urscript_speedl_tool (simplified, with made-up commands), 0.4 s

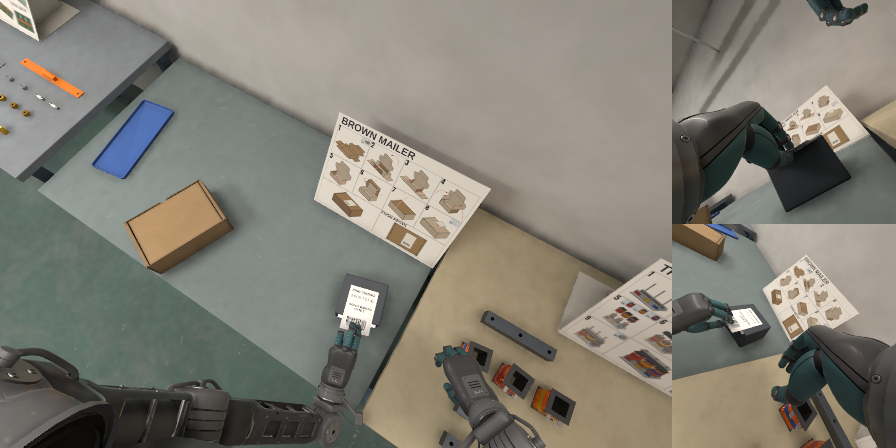R 229 762 -43, 1 100 0, -16 0 99, 30, tips 15 24 124, 21 69 125, 4 69 125, -13 70 122. L 45 878 55, 24 48 84, -14 88 -46, 0, tips 16 -40 124, 24 -54 126, 7 -54 126, -10 -41 57. Base. Head 26 69. Camera 1738, 0 93 36, 100 0 0

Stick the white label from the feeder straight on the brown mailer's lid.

right: speedl(in_tool([0.000, 0.000, 0.000, 0.00, 0.00, 0.00]), a=5)
right: rq_move(174)
right: set_thumb([0.000, 0.000, 0.000])
right: set_index([0.000, 0.000, 0.000])
right: set_middle([0.000, 0.000, 0.000])
right: set_ring([0.000, 0.000, 0.000])
left: speedl(in_tool([0.001, -0.030, -0.049, 0.00, 0.00, 0.00]), a=5)
left: rq_move(255)
left: set_thumb([0.000, 0.000, 0.000])
left: set_index([0.000, 0.000, 0.000])
left: set_middle([0.000, 0.000, 0.000])
left: set_ring([-0.001, -0.003, -0.002])
set_base([0.000, 0.000, 0.000])
set_head([0.00, 0.00])
